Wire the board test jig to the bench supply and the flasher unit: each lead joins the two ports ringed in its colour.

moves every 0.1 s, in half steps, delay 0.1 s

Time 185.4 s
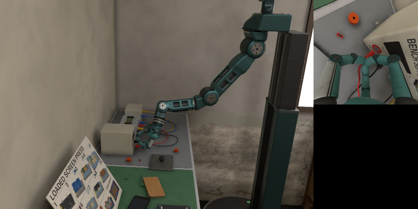C519 R484692613442581502467474591001t500490637i505503634m491505637e576626637

hold
hold
R494500499t500509494i493496494m512493491
R490500500t500514489i487492488m517490484
R488500501501500504500t500516487i484491485m520488480
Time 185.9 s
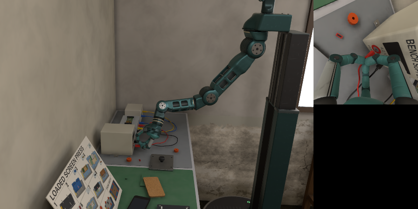C519 R484692613442581502467474591001t500490637i505503634m491505637e575625637

R490500500t500518485i482490482m522487477
R490500500501500506500t500515488i485491487m519489482
R486498501499502506500t500517486i483490484m522488479
R486498501499500506500t500519484i481489481m524486476
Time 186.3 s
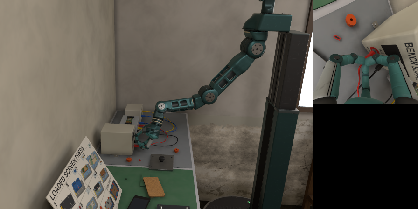C519 R482692613440580503468473591001t500490637i505503634m491505637e574624637

R482498502t500521482i479488478m526485472
R478498503
R478496503
R482498502
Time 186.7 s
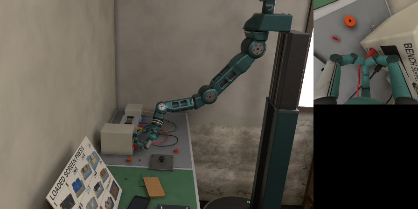C519 R481693613438579502469473591000t500490637i505503634m491505637e573623637

hold
hold
R490498500
R496496501
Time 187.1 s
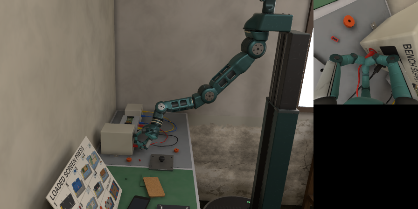C519 R481693613439579502468473591000t500490637i505503634m491505637e573623637

R500498500
R502498500
Rt500514487i486492485m519489480
Rt500502495i499500496m505497492
